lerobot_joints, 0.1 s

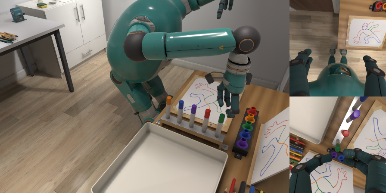R joints 114 91 -72 81 101 -100 -103, 537 -449 961, 0 0 -100, -50 87 0, 23, tips 0 -20 129, 12 20 131, -12 19 131. L joints 140 45 -53 97 -58 115 6, 371 23 1128, 0 0 -100, 0 -100 0, 126, tips 0 75 145, 12 -74 147, -12 -74 147. Torso joints 362. Base. Camera 594 -1041 1424, -42 68 -60, 86 51 -1
{"right_j1.pos": 114.0, "right_j2.pos": 91.4, "right_j3.pos": -72.2, "right_j4.pos": 80.7, "right_j5.pos": 101.5, "right_j6.pos": -100.0, "right_j7.pos": -102.7, "right_grip.pos": 18, "right_thumb_x.pos": 0.0, "right_thumb_y.pos": -20.5, "right_thumb_z.pos": 129.2, "right_index_x.pos": 11.5, "right_index_y.pos": 19.5, "right_index_z.pos": 130.7, "right_middle_x.pos": -11.5, "right_middle_y.pos": 19.4, "right_middle_z.pos": 130.7, "left_j1.pos": 140.2, "left_j2.pos": 45.3, "left_j3.pos": -53.4, "left_j4.pos": 97.0, "left_j5.pos": -58.1, "left_j6.pos": 115.3, "left_j7.pos": 5.7, "left_grip.pos": 100, "left_thumb_x.pos": 0.0, "left_thumb_y.pos": 75.1, "left_thumb_z.pos": 145.4, "left_index_x.pos": 11.5, "left_index_y.pos": -74.0, "left_index_z.pos": 146.6, "left_middle_x.pos": -11.5, "left_middle_y.pos": -74.0, "left_middle_z.pos": 146.6, "t1.pos": 361.6, "forward.pos": 0.0, "left.pos": 0.0, "turn_left.pos": 0.0}

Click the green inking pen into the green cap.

{"right_j1.pos": 113.6, "right_j2.pos": 92.2, "right_j3.pos": -72.1, "right_j4.pos": 81.1, "right_j5.pos": 101.9, "right_j6.pos": -99.8, "right_j7.pos": -102.0, "right_grip.pos": 18, "right_thumb_x.pos": 0.0, "right_thumb_y.pos": -20.4, "right_thumb_z.pos": 129.3, "right_index_x.pos": 11.5, "right_index_y.pos": 19.4, "right_index_z.pos": 130.8, "right_middle_x.pos": -11.5, "right_middle_y.pos": 19.3, "right_middle_z.pos": 130.8, "left_j1.pos": 140.2, "left_j2.pos": 45.3, "left_j3.pos": -53.5, "left_j4.pos": 97.0, "left_j5.pos": -58.2, "left_j6.pos": 115.3, "left_j7.pos": 5.7, "left_grip.pos": 100, "left_thumb_x.pos": 0.0, "left_thumb_y.pos": 75.1, "left_thumb_z.pos": 145.4, "left_index_x.pos": 11.5, "left_index_y.pos": -74.0, "left_index_z.pos": 146.6, "left_middle_x.pos": -11.5, "left_middle_y.pos": -74.0, "left_middle_z.pos": 146.6, "t1.pos": 361.6, "forward.pos": 0.0, "left.pos": 0.0, "turn_left.pos": 0.0}
